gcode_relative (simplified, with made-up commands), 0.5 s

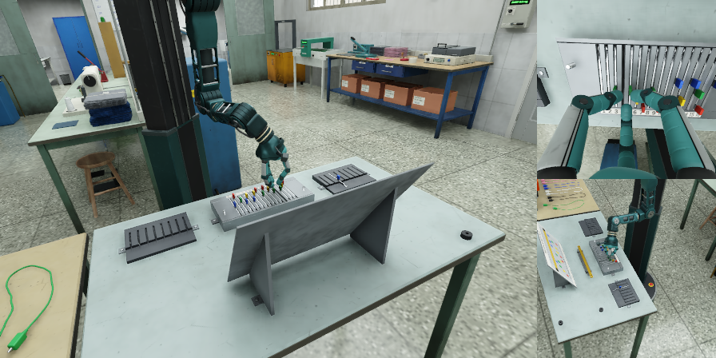R 312 -113 895, 4 0 -100, -97 -24 -4, 14, tips 0 -15 152, 14 8 153, -13 8 152. Base. Camera 568 -937 1375, -28 83 -48, 96 28 -6

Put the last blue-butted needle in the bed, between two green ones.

G91 G1 X83.0 Y64.5 Z0.4 A0.0 B0.9 C-0.6 S14.7
